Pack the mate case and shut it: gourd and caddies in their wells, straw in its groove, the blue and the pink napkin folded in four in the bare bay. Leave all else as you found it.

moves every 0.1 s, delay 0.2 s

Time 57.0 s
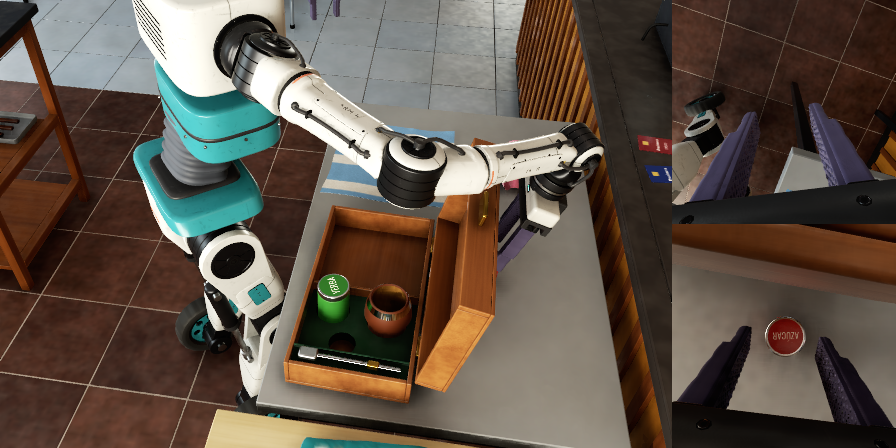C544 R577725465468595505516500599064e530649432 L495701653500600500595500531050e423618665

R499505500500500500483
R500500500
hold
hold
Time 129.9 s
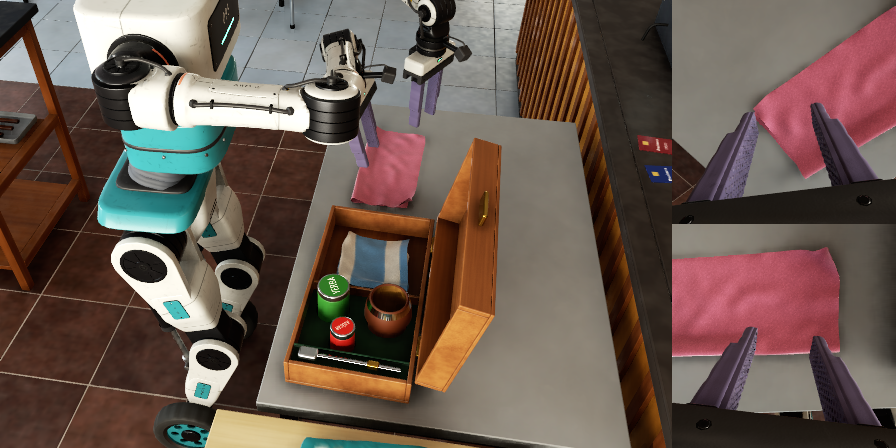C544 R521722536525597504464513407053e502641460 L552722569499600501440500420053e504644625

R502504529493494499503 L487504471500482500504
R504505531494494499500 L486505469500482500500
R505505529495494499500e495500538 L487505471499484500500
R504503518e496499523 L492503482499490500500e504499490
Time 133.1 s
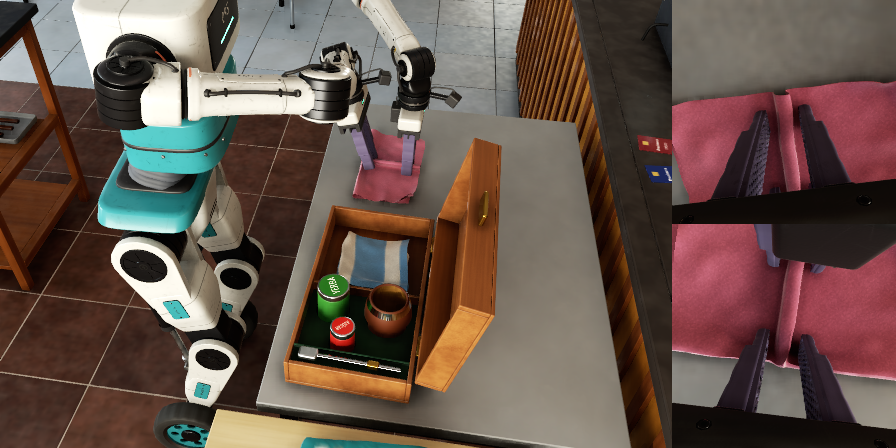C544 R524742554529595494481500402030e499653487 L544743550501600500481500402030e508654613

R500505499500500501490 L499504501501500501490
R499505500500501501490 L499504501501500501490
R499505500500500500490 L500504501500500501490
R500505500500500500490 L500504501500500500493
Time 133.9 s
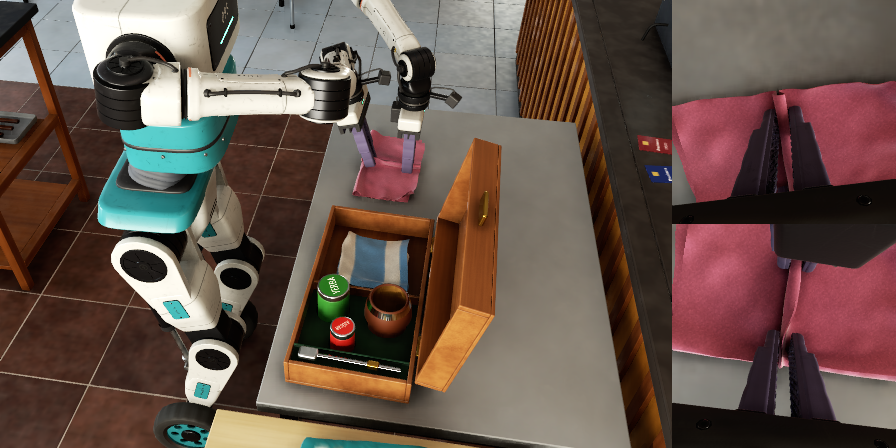C544 R524742554530595494481500402011e498653487 L544743550501600500480500402009e508654612

hold
L500504501500500501500
hold
hold
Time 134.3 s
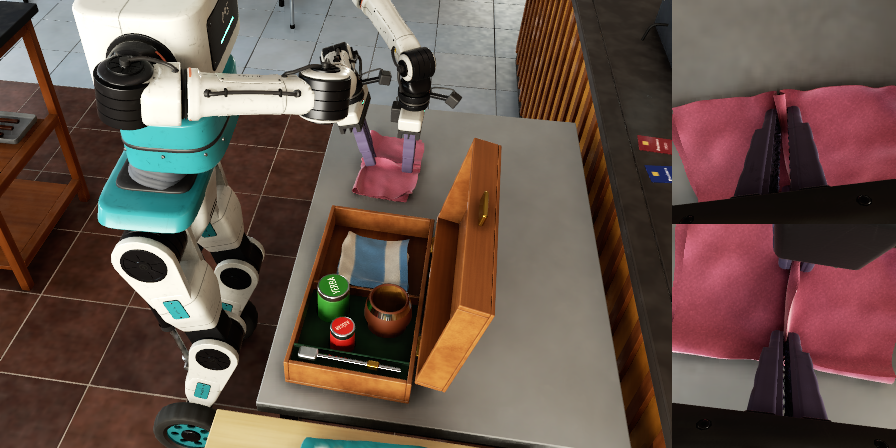C544 R524742554529595494481500402003e498653487 L544743550501600500481500402009e508654612

R499489499500499501500e502490498 L500487502500499500500
R499471498500497501500e505479492 L500468502500497500500
R499454498500494500500e506471488 L502452502500494500500e501476507
R497447496500492500500e505469484 L500446502501492501500e501472505
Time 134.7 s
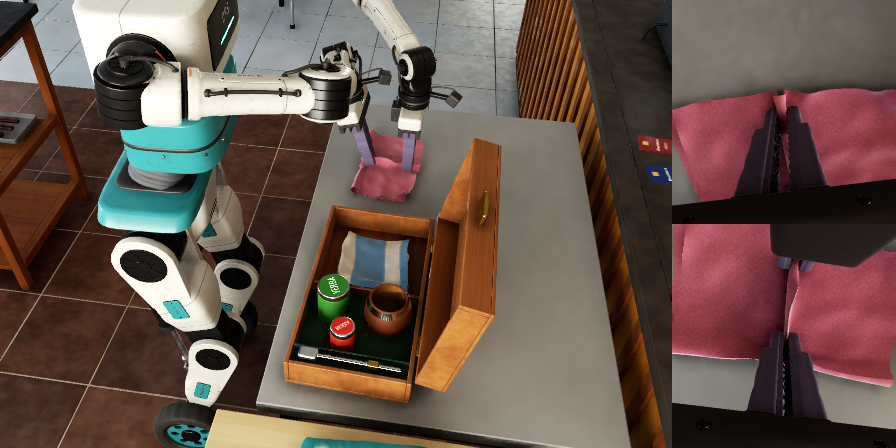C544 R523740554529596494481500402003e499651487 L544741550500600500481500402008e508653613

R498446492500490500500e504468480 L501443498500490501500e501483502
R498450486499489501500e502471475 L500448494500488500500e502476499
R498461480498486500500e501476470 L499461490499485500500e502474494
R498473474498483500500e500483466 L498473485499483500500
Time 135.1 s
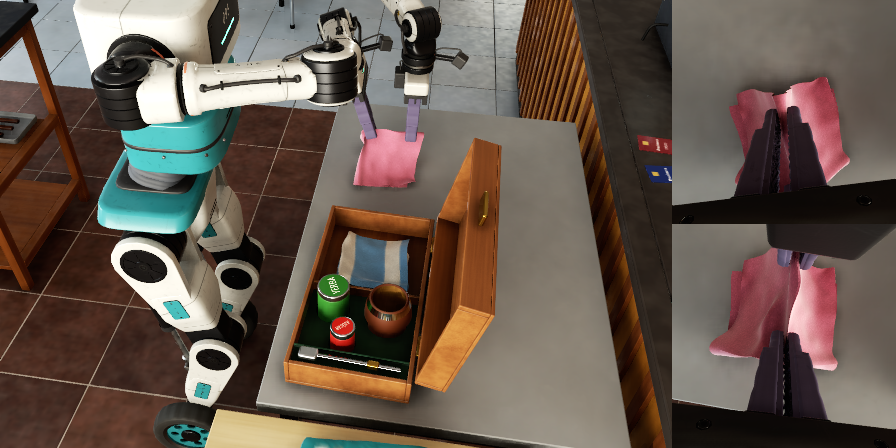C544 R523719552530595498493500400003e501638480 L544718550500600500492500400008e508644616

R498482468497482500500e498487460 L497482481498482500500
R499487463497481500500e495488456 L496485478497481499500
R499489461497481500500 L495487476497481499500
R499489461497482499500 L495488474498481499500
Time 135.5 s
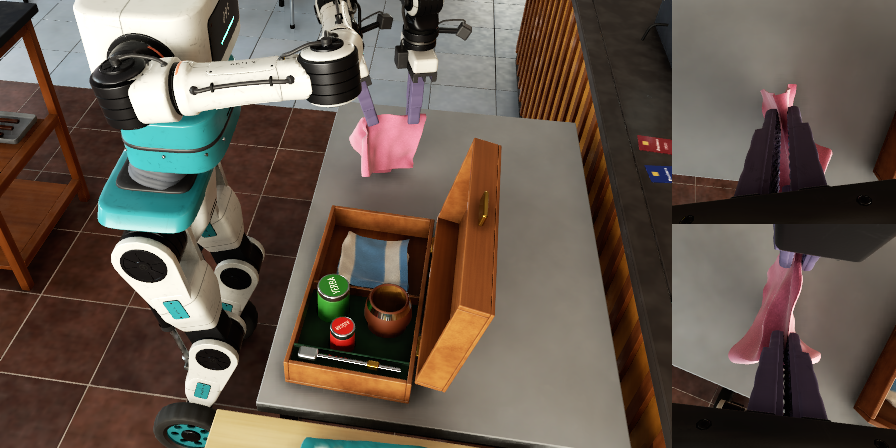C544 R523705541531595503517498402003e501629464 L544705544501600498517498401008e509636613

R499489460497482499500 L495490474498481499500
R500490460497481500500 L495491474497481499500
R500492460496481500500 L495492474497482499500
R500493460496482500500 L495493473497482499500
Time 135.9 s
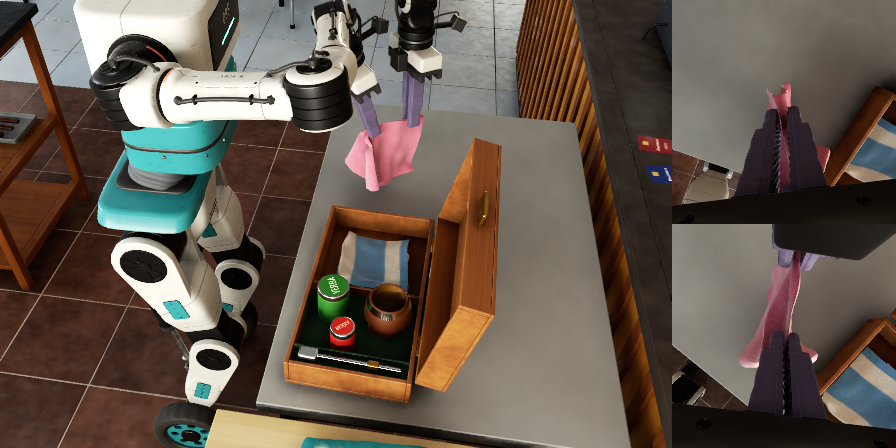C544 R523700524531595508544494411003e497626443 L541700533503600495545494411008e511633606

R502495458496482498500e474499458 L495494470497481497500
R503497456497482496500e469501458 L495495466498481495500
R504499455497482496500e466505459 L494498464498482495500
R505500454496482496500e464507462 L494500463497482495500
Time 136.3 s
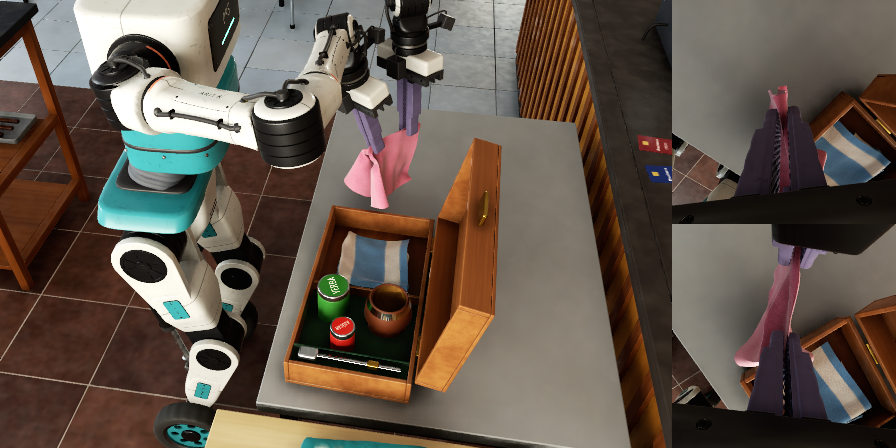C544 R523696506530595513568489427003e487626424 L539697521508599492568489427008e512631598

R506501455496482496500e463508466 L494501463497482495500
R506501456496482495500 L494501463497482495500
R506502455496482495500 L494501463497482495500
R506503456496482495500 L494502464497482495500
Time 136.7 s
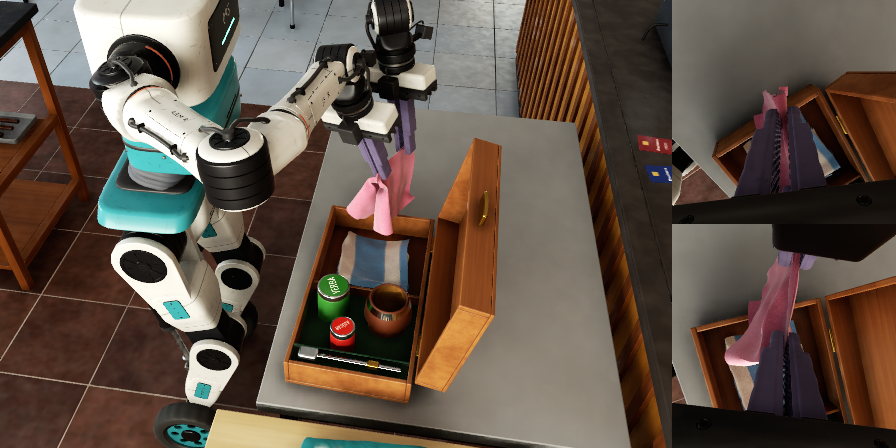C544 R526696486532593517584481449003e471629407 L537696504517598492584481449008e513630584

R508507459497483496500 L497506467497484495500
R509514465497486496500 L501514472497486495500
R509527478498492497500 L504528483498492497500
R506538490498497497500 L504539494499498497500
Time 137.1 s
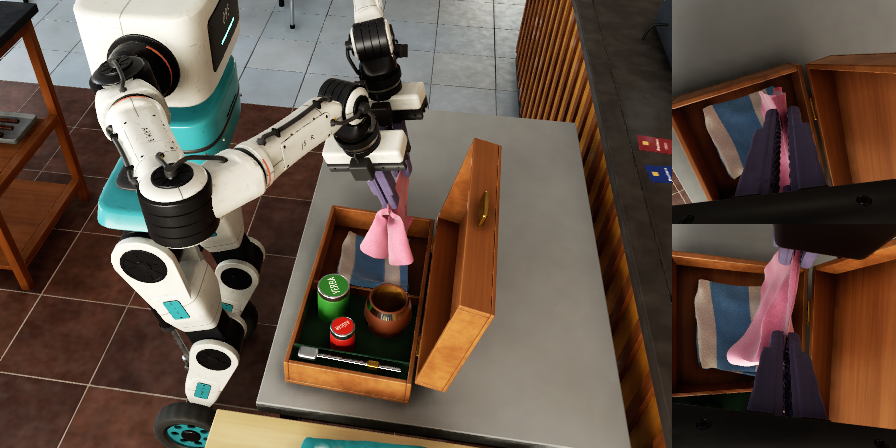C544 R529698468533592522593473474003e456634397 L535698488526596494593473474008e510629568

R496536499498500497500e496509497 L496537502500500497500e503543503
R485528503498501496500e490506495 L485529505500501496500e501567510
R479524504499501495500e485508495 L480525507499500495500e493577509
R476527505499500495500e484510495 L479527507499499494500e485572507
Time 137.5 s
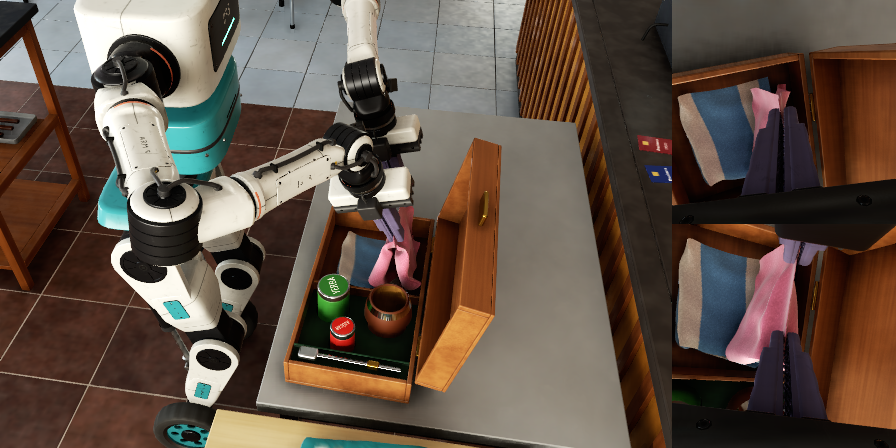C544 R530712462535591523593468482003e452639395 L535711483531595494593468481002e509640562

R475529505498500495500e486510496 L477529507499499494500e480562505
R475528505498500495500 L477528508500500495500e478551505
R476525505499500496500 L477526508500500496500e478542504
R477524505 L478525507500500497500e479535504
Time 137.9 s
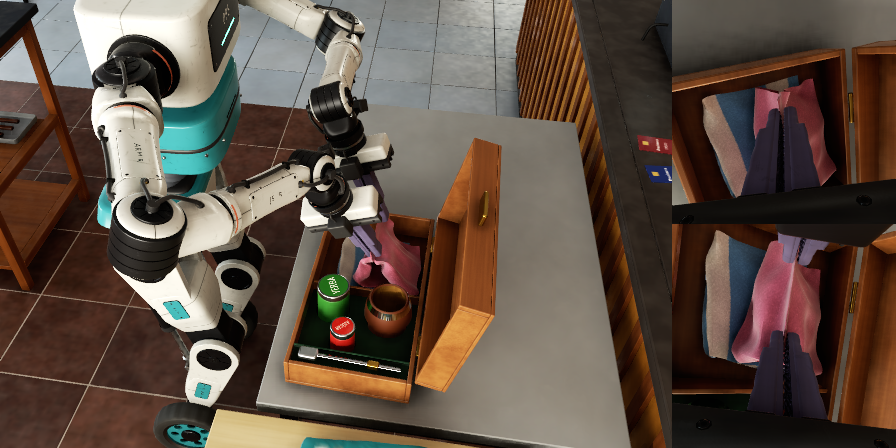C544 R521723464542588521590461482003e446643393 L525723485538592492590461482002e504671565

R482519504499501499500 L483520505501500498500e484525503
R491510502499501499500 L492511504e492511501
hold
hold
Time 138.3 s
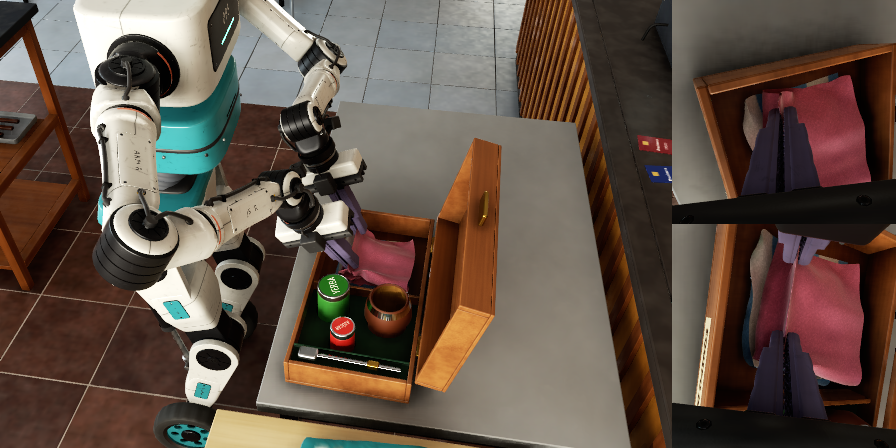C544 R511733466546586521588457483003e443647393 L516733487542590491588457483002e495686567

hold
R500500499500500500507 L501500501501500500508
hold
R500499499500501500517 L501500501501501500518
L501499502
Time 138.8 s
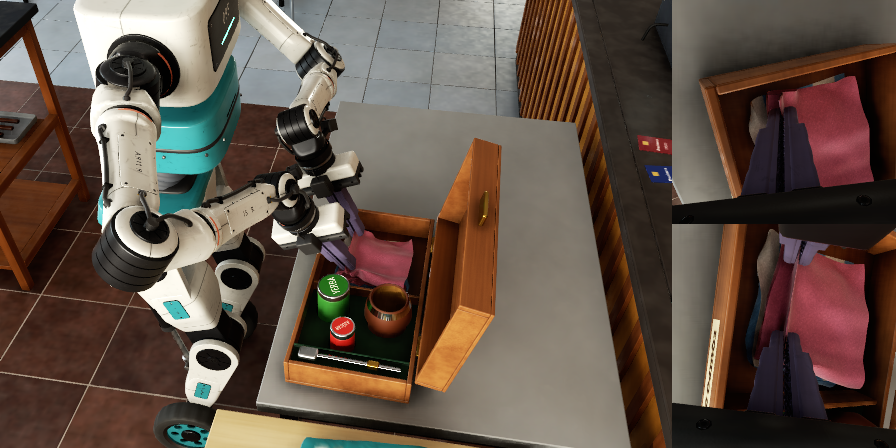C544 R511734466547586521588456483003e442647393 L515733488542590491588457483002e494687567

R500497500500500500500 L501498503500500500500
R498490500 L498491503
R495481498500500501513 L496482505500500501513
R493472493501500506500 L495472508502500506500
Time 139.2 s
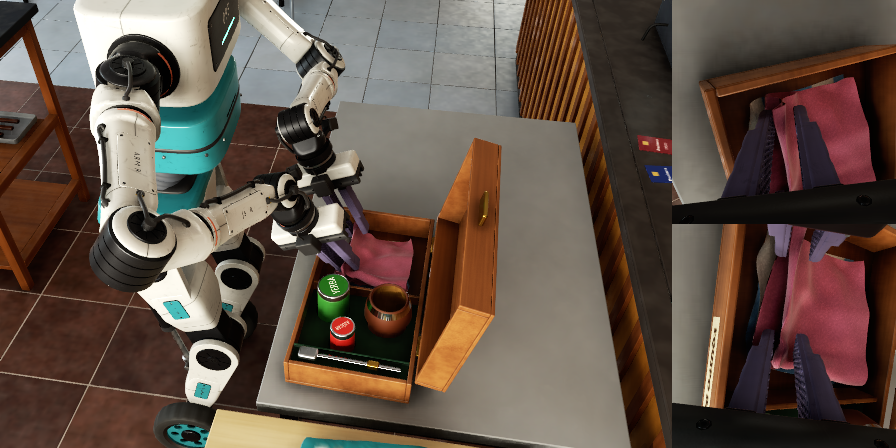C544 R510733465547586521588456482020e442647392 L515733488542590491588457482020e495687567

R493465491502500511517 L496466511503500511517
R494460490503500515500 L500464516504500515500e515478500
R495459491504501517505 L504466521503500517517e520472509
R498464494503507514500 L512473529497502515500e517484529
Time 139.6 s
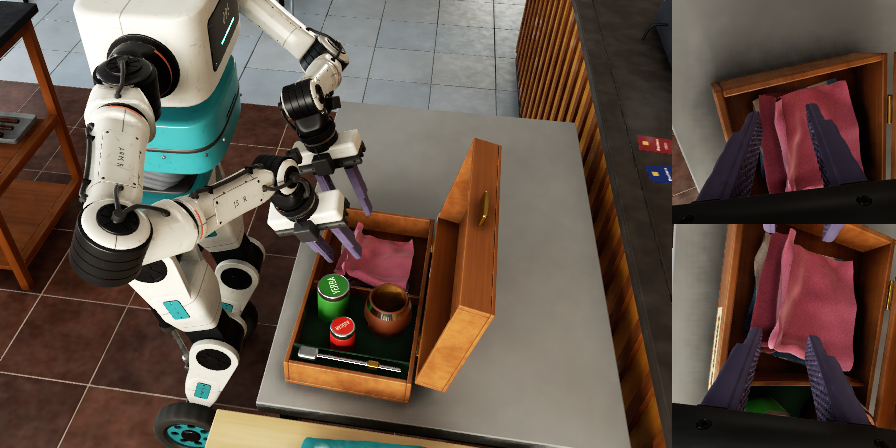C544 R508722463539589522591464482050e436643391 L513722492535594493592465482050e497683567

R501472496500513509505 L519482536491504513515e511498549
R503477497499517507500 L524490541489504511500e509498561
R504478497499518507505 L526493542489504510516e503497561
R505478497499517507500 L526494541488504510500
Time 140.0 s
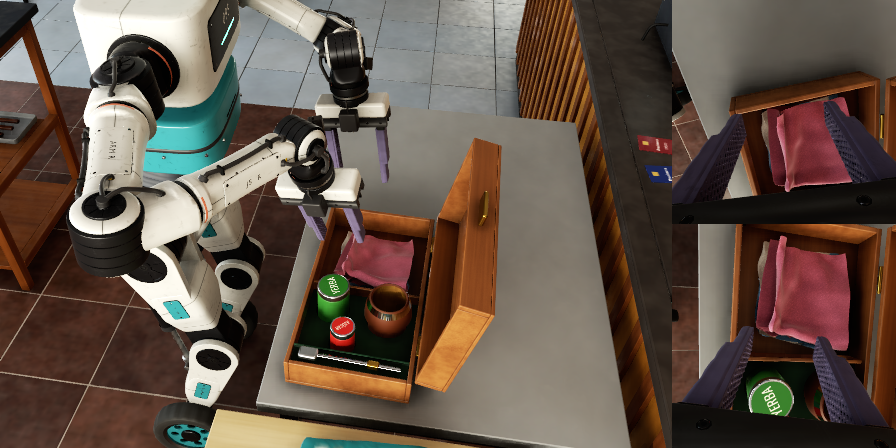C544 R507706459524595522594483471060e438638391 L518710504513598488597485479082e504677580

R505478497498517507505 L525495541489504510512e493499549
R505478497498517506500 L522495538490503509500e494496539
R506478497499517506505 L519494531492503507500
R508479496499517506500 L511497518495502504500
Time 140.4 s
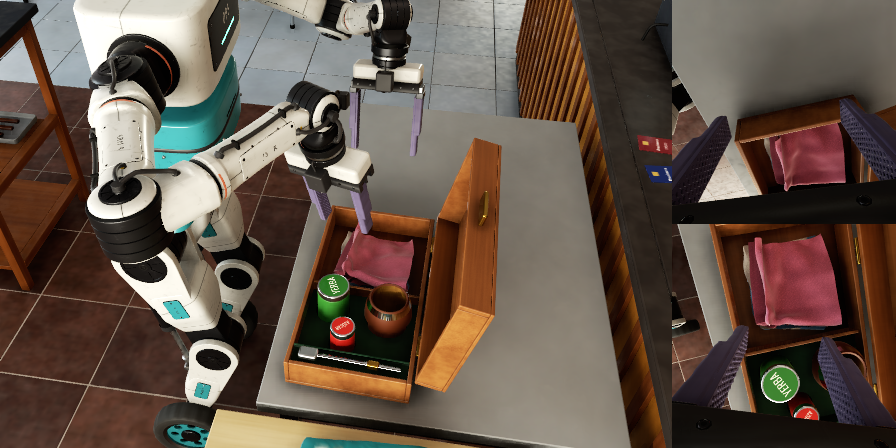C544 R509696458519597514585491447070e445634393 L529707522496595470597496475110e503676604

R510481495499517506505 L504500506
R511482495499517506500
R513482495499517506500e518486510
R518482494499517502500
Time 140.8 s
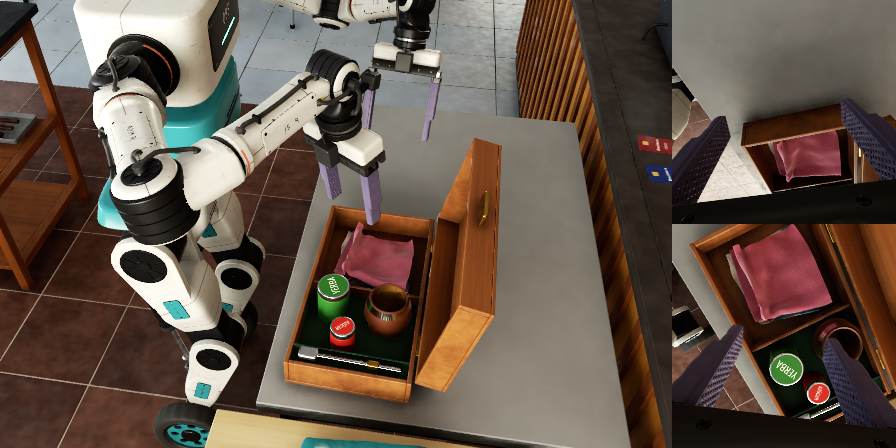C544 R512687457513599509568497427080e452630396 L534705531489592462596500472110e501675612

R524482493500517496500
R528483491501518494500
R531484490501518494500
R534485490501517494500
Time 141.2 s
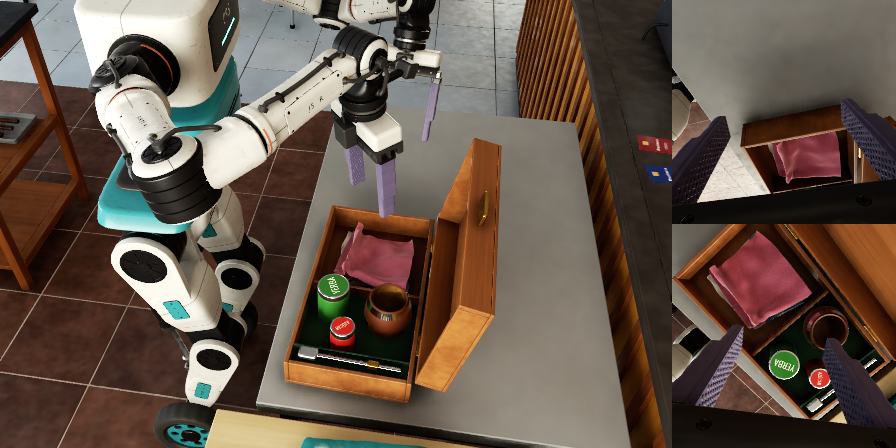C544 R520679454512599505547499412080e458625400 L534706531489592462596500472110e501675612

R535486489501517494500
R536487488501517494500e510491508
R536488488501517494500
R536487488500518493500
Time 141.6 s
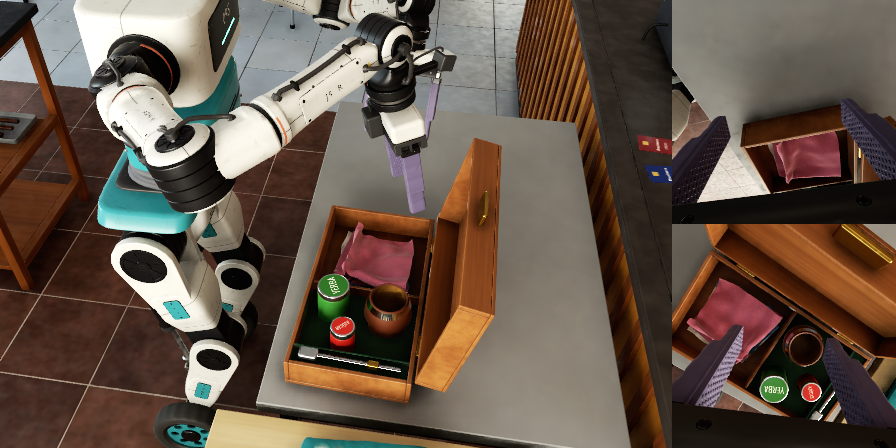C544 R534672450521598503522498402080e462623402 L534706531489592462596500472110e501675612

R535488489500518494500
R534487489501516494500
R531489489501514494500
R519493493500509496500
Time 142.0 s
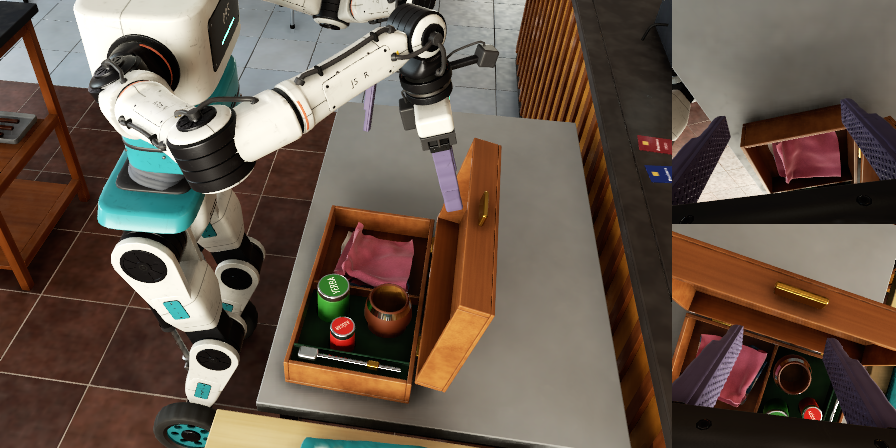C544 R550667445529596497494498400080e468619408 L534706531489592463596500472110e501675612

hold
hold
hold
R487506504500493502497 L497501494502499500492
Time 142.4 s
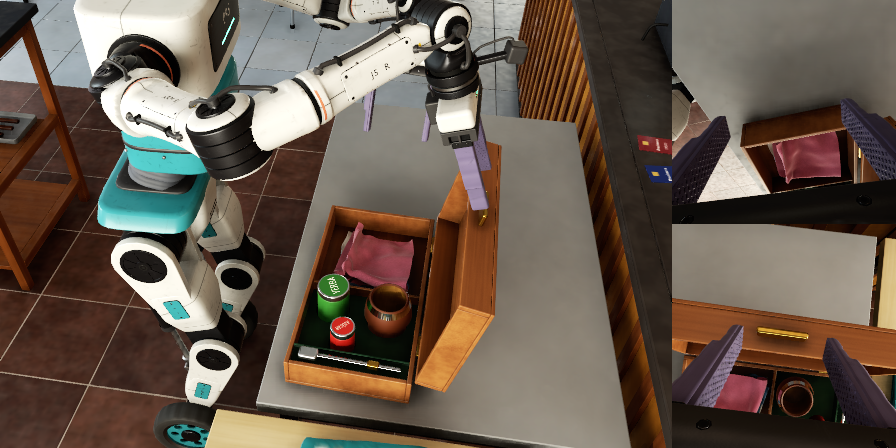C544 R559664442533594493480500402080e472618411 L534706531489592463596500472110e501675612

R473511509499486504494e487503489 L495502489504499499483
R466513511499483505500e485503488 L493501486505499498500
R466512512499483506496 L493501486506499498483e507492487
R466513512499482507500 L493502486506499499500e508490486
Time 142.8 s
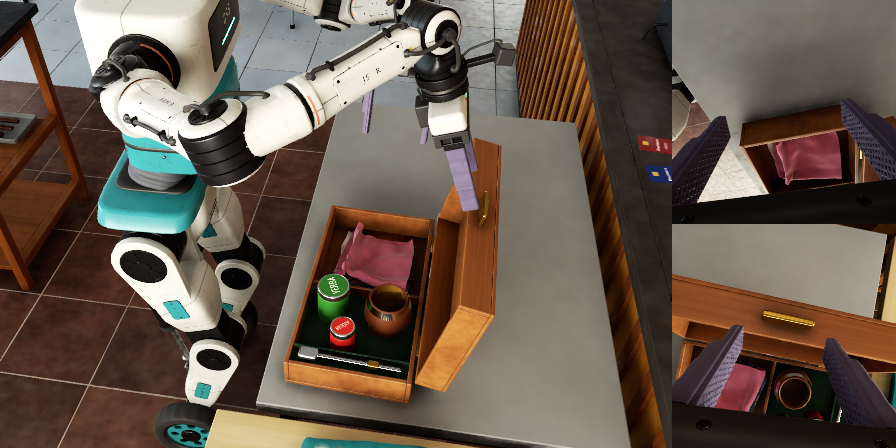C544 R553666444532595496491499400074e469619408 L533706529490593465596500473102e502675609

R466514512499482506497 L494503485505499499492
R465514511499482506500 L493503486505499498500
R466514511499483507496 L493502486505499498491
R469515511499483507500 L493503486505499499500
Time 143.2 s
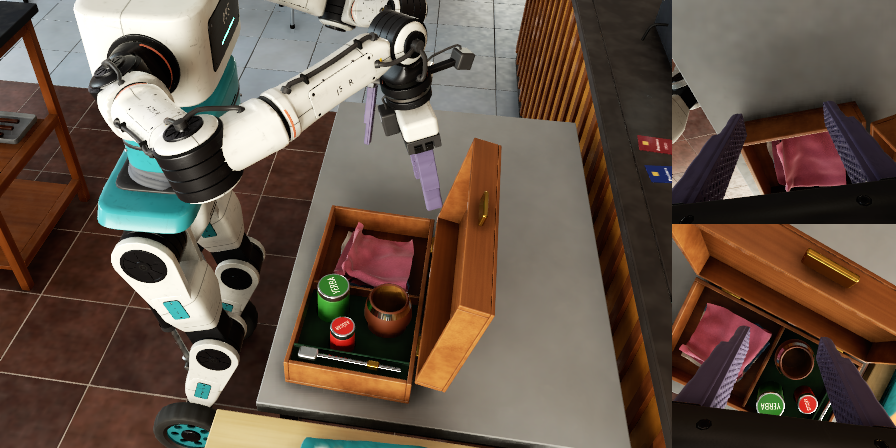C544 R538672449524597501518497402067e463622403 L530707522492596473597501475077e505672603

R471517510500482506497 L494504486505499499492e505492483
R474520509500482506500 L494504486505498498500
R477521509499483505500 L493504486505498498500
R483522509499483501500 L494505485504499497500
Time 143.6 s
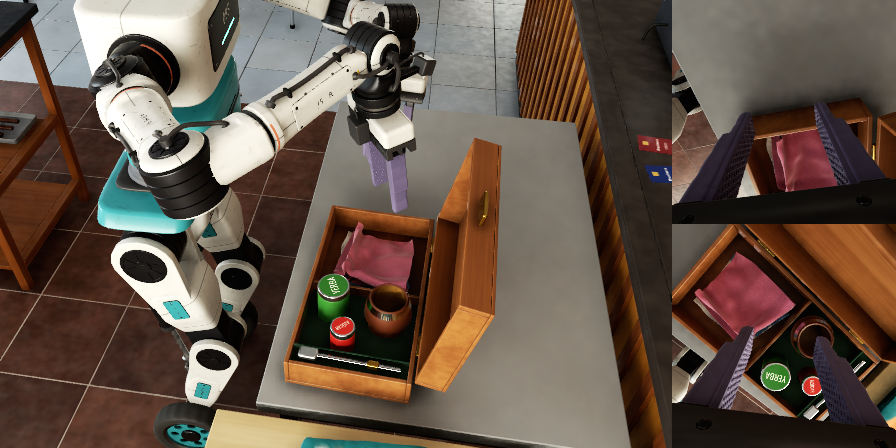C544 R524679453515599505544498410060e459625400 L527708516495598481597500476060e507670595

R488522508500483496495 L494505483503499495495
R491523507501483493500 L493506482502499494500
R493523506501483493500 L493507482501499493500
R495525506501483493500 L494507482501499494500
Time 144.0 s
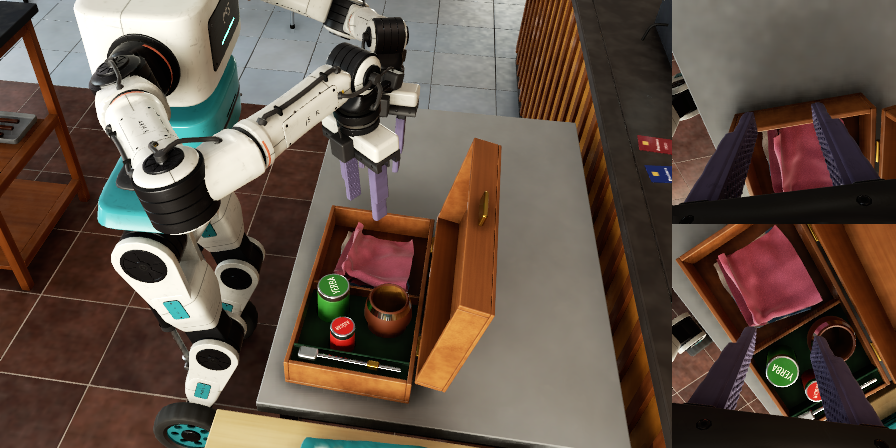C544 R516688457512599507566497425055e456629398 L524710509500599487598497478055e508668587

R497527507501483493495e486508494 L495508483502499494495
R498529506501483493500 L495508483502499494500
R499528506501483493500 L494508483502499494500
R499529506501483493500 L494508483502499494500
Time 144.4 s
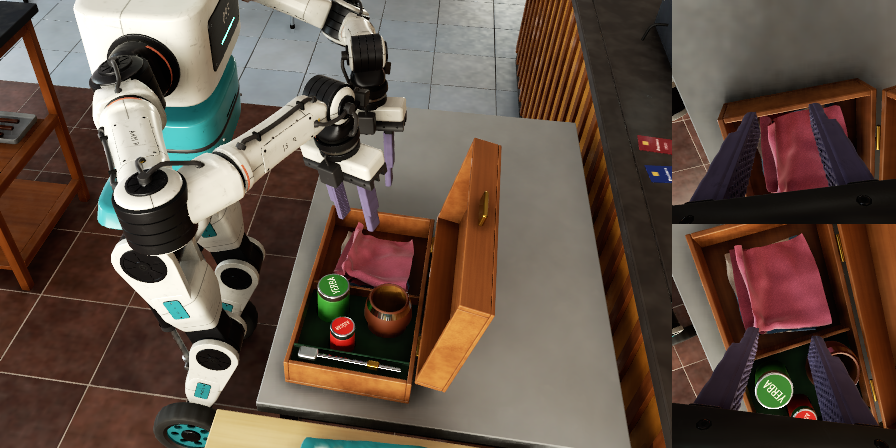C544 R514699460520597512582490444050e450634395 L522714502510599490597488480050e508669580

R499529507501483493495 L495508483502499494495
R499528506501483492500 L495508483501499494500
R499526506500485493500 L495507484501500494500
R499516504500491496500 L496505491501500497500
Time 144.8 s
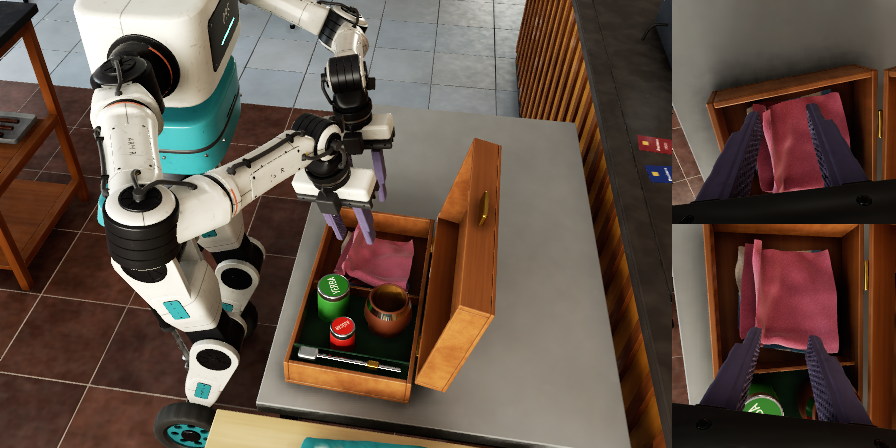C544 R513712462526595520593481467045e446639393 L519717494519598494596480481045e506669571

hold
L500500500
hold
R499502500500500501494 L499502499500500501494
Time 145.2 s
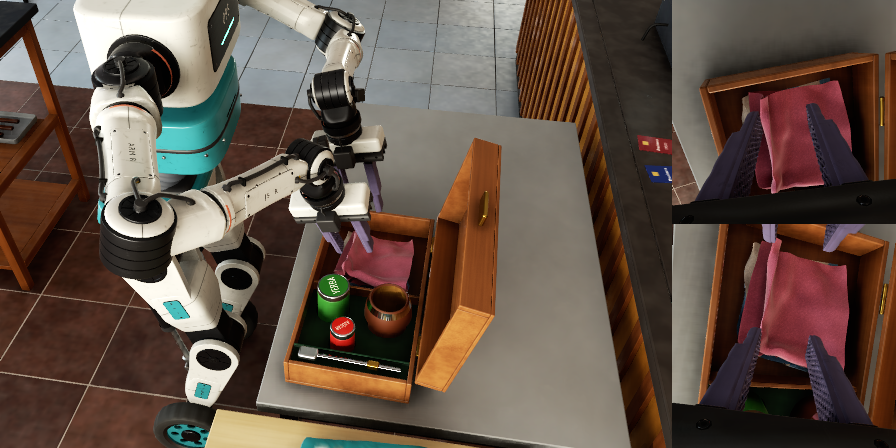C544 R513720464529593524595475481045e444642393 L518719490524597495595475481045e505669567

R494512503501500505500 L495515496501500505500
R489523506502500509492 L491528493502500509492
R491526505502500507500 L492529495502500507500
R495523503 L495523498
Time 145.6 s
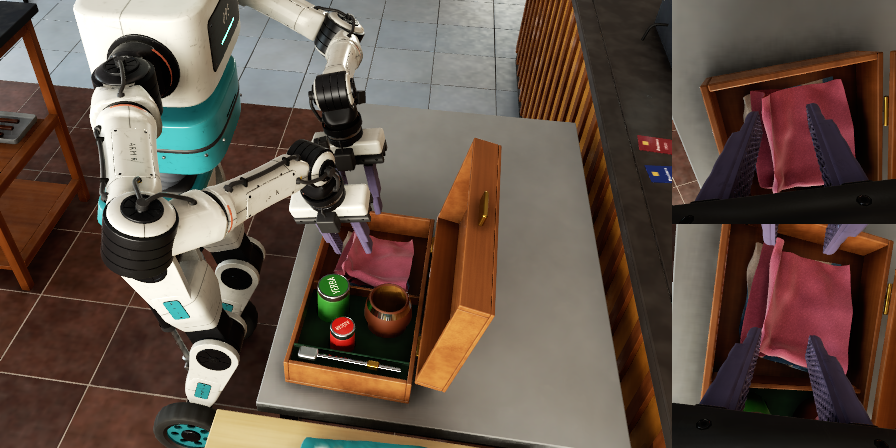C544 R512722465526593525596478481039e445642393 L517722489521598496596479481045e504670566

R497520501 L497520500
R498518501500500500487 L499519500499500500487
R500511500 L500512500
R500504500500500500488 L500504501500499500488
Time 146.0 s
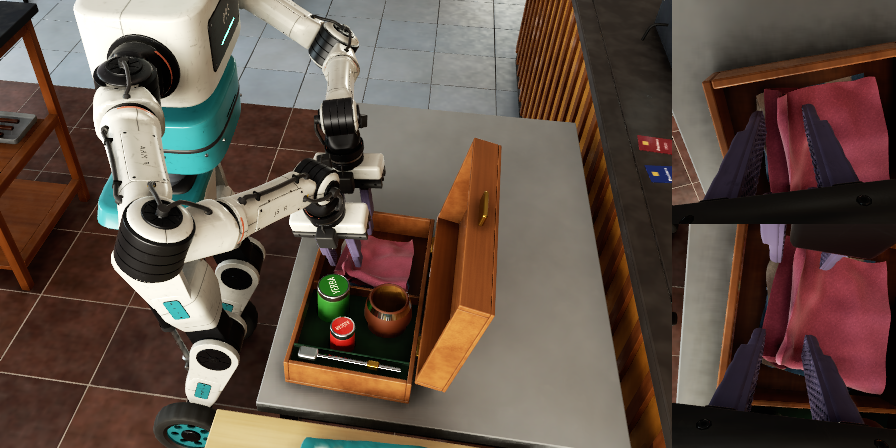C544 R509732466520594526597485481037e449645394 L514733487515599498597485480037e501674564

hold
R500500500500500500494 L500499500500500500494
R500500500500500500494 L500500499500501500494
L500500500500500500495
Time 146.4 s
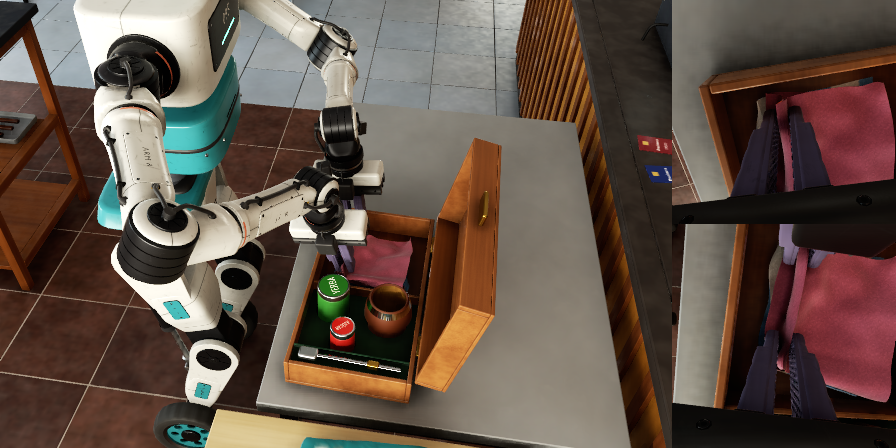C544 R509735466520594526597485481012e449646395 L514736488515599497597485481012e501676564

hold
R500500499
hold
hold
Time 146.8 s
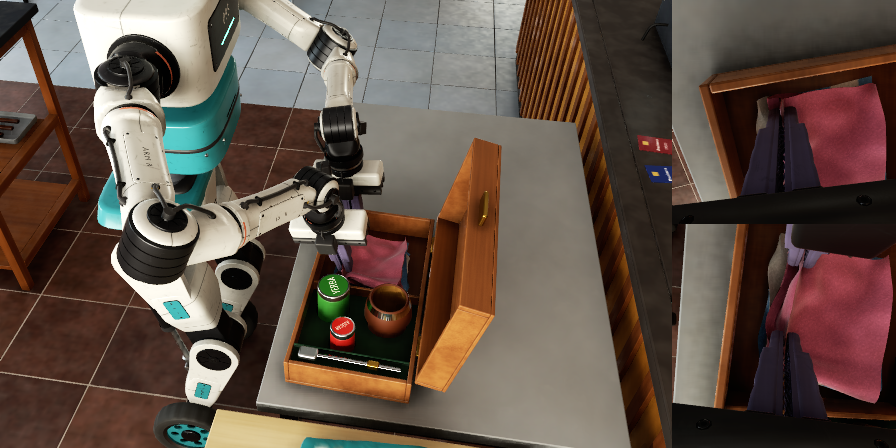C544 R509735466520594526597485481003e449646395 L514736488514599497597485481002e501676564

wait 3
R504488499e500493499 L502486500497501500500
R508475498e501489500 L505471500495501501500
R513468498499500499500 L510465500497501500500
R517467497499500498500 L515465498499501498500
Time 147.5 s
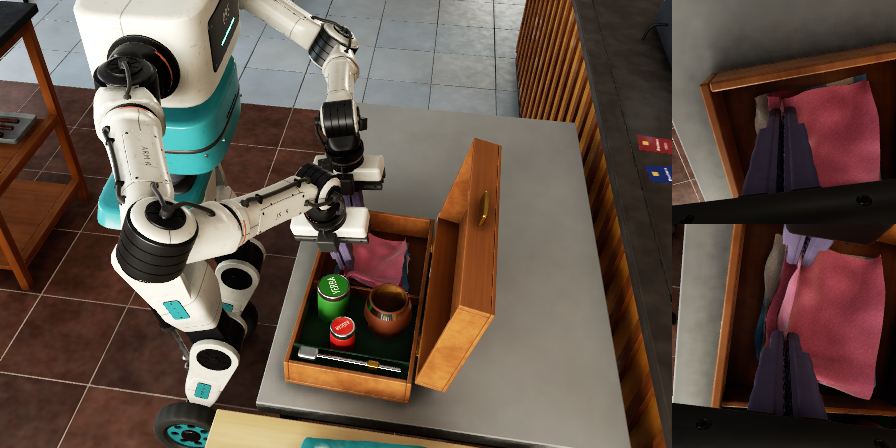C544 R510731466520594526597485481003e449645394 L515732488515599494597485481002e502675565

R519466496500500498500 L518465496499500497500
R519466496500500498500 L519466495
R519469496499500497500 L519469496500500498500
R519471496499500497500 L518471496500500497500
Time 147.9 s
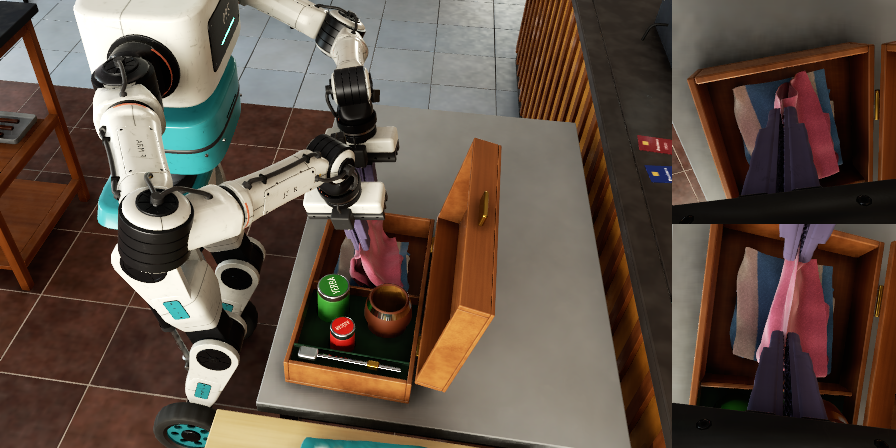C544 R517717464523594526596482481003e450641394 L522717487517598491596482481002e505668566

R518474496499500497500 L517473496499500496500
R517475497 L517475497499500497500
R516476496500500498500e506491503 L517476497499500497500
R515479497500500497500e505490503 L516479497
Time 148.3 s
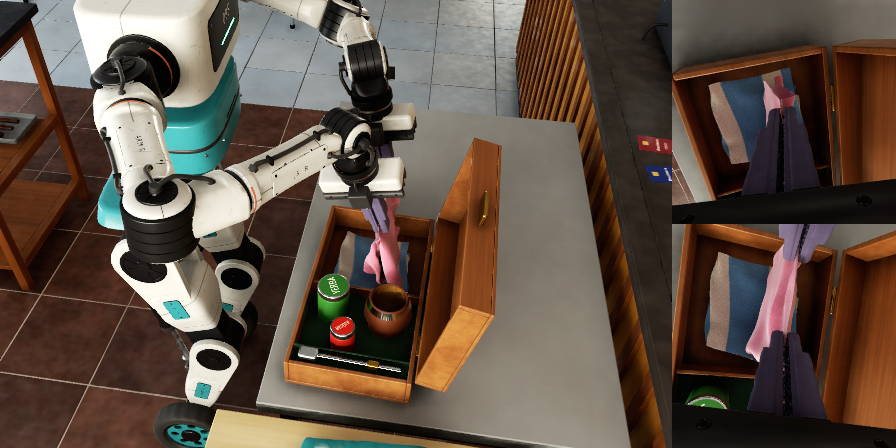C544 R525704463527593525596478481003e452637395 L530704485521597491596478481002e507660563

R509488498 L509487497500500498500
R503496499
hold
hold
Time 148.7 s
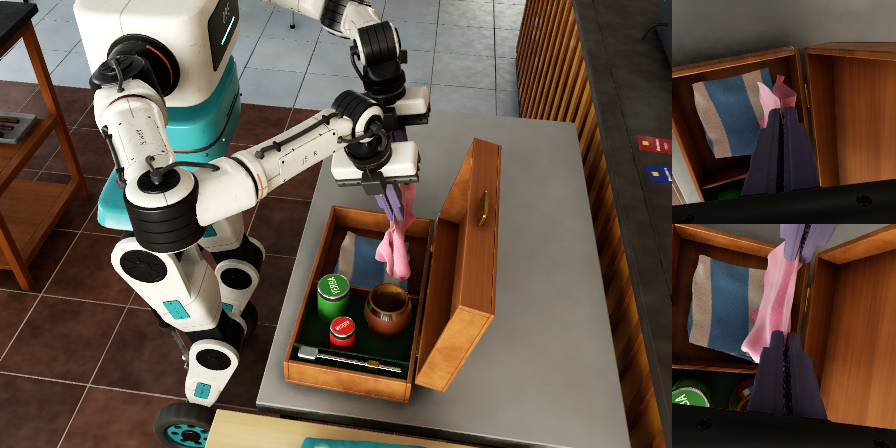C544 R530697462529592525595475481003e454634396 L535697484523597491595476481002e508654561

hold
hold
hold
hold
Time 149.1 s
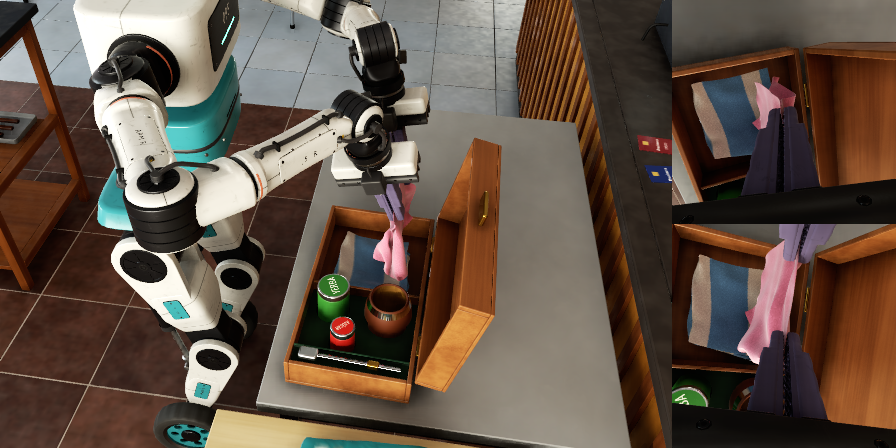C544 R530697462529592525595475481003e453634396 L535697484523597491595475481002e508654561

hold
hold
hold
hold
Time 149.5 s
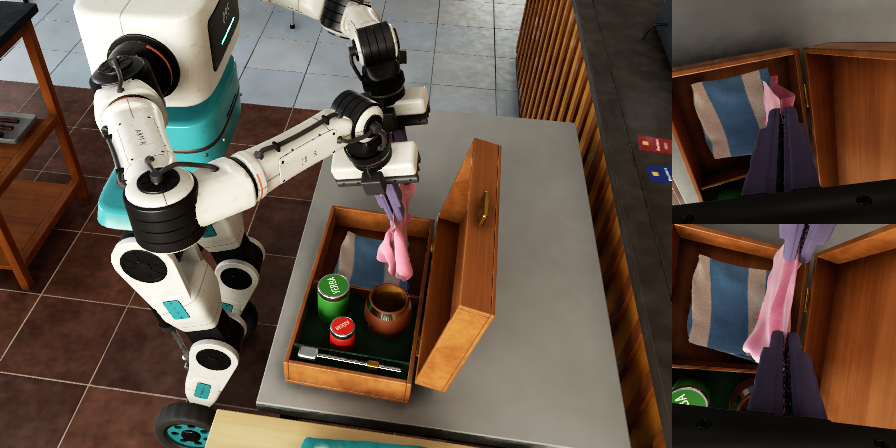C544 R530697462529592525595475481003e453634396 L535697484523597491595475481002e508654561

hold
hold
hold
hold
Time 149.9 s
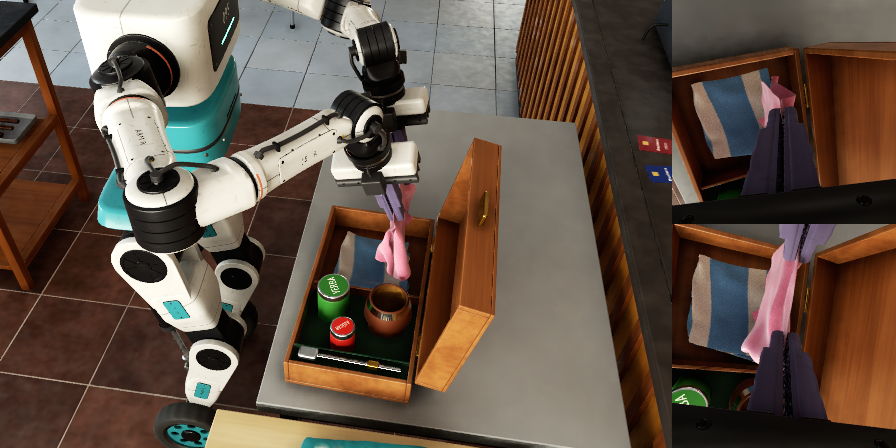C544 R530697462529592525595475481003e453634396 L535697484523597491595475481002e508654561

hold
hold
hold
hold
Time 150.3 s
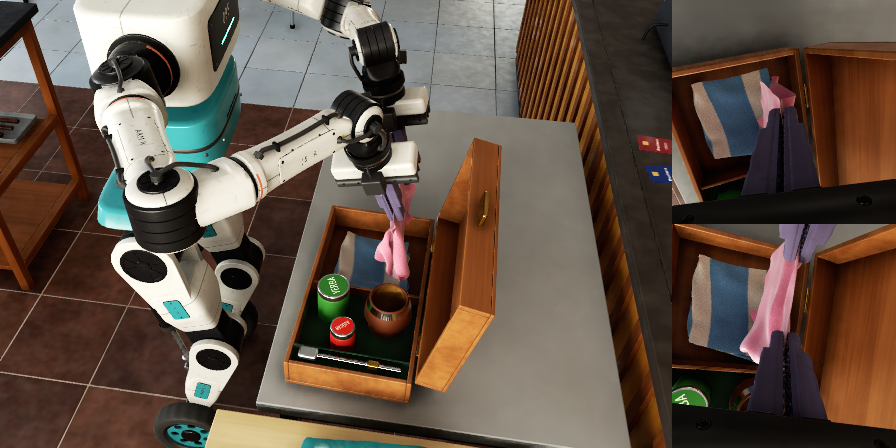C544 R530697462529592525595475481003e453634396 L535697484523597491595475481002e508654561

hold
hold
hold
R498486505 L498485505
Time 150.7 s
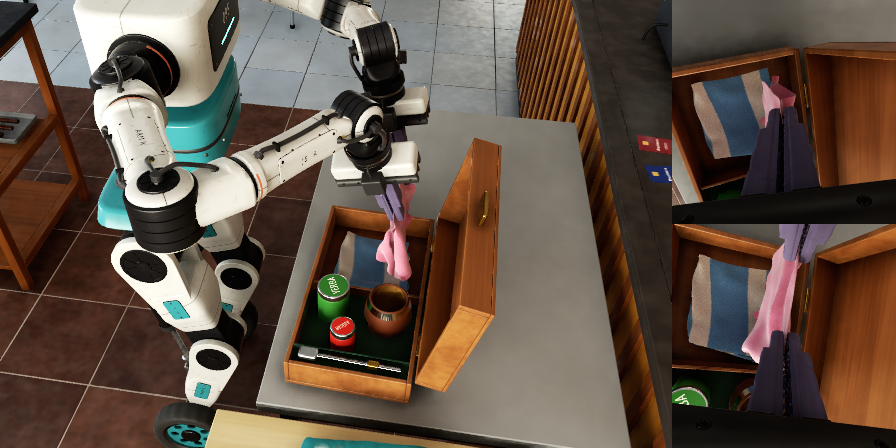C544 R530697462529592525595475481003e453634396 L535697484523597491595475481002e508654561

R495470511 L495470511
R493461518 L494461518e508475514
R494460523499500501500 L494460524500500501500e510466520
R497465531500500503500 L497464532501500503500
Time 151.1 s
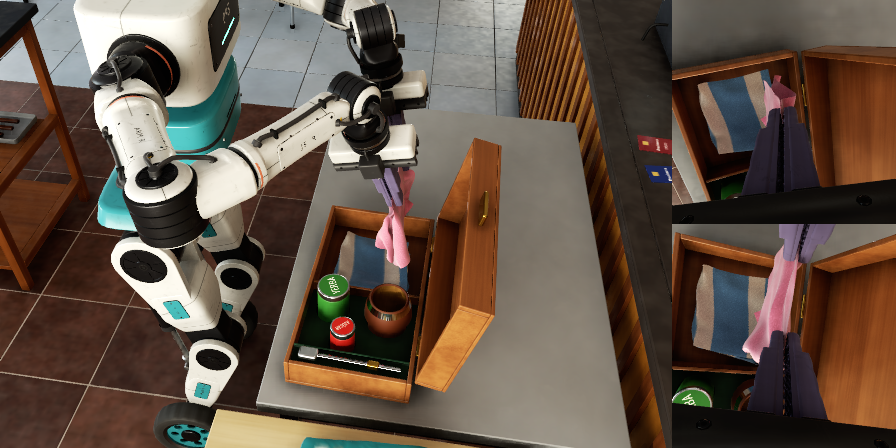C544 R529688465529592525595475481003e454632397 L533688487524597490595475481002e509651563

R499471539501500506500 L499471539501500506500
R502479544502500507500e535479526 L502479544502500508500e505460545
R504484547502500507500e535480530 L503484547502500508500e502450552
R503486548501500507500e535483533 L503485549501500508500e497462549
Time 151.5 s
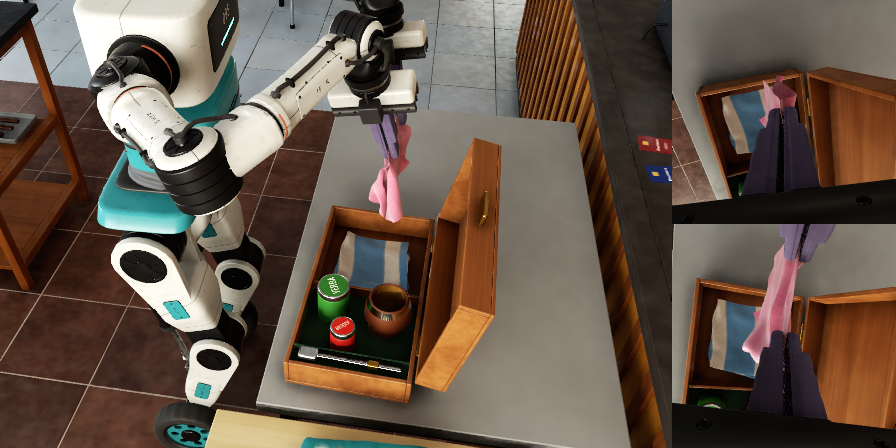C544 R527674480524594525596481480003e464625403 L532674502518598491596480481002e512641574

R503486547501500507500e532486535 L503487548502500507500e494472543
R504488543502500506500e526488533 L504488543502500506500e491474536
R503490535502500504520 L503490535501500506500e491479527
R502494521501500502500 L502493521e494488516
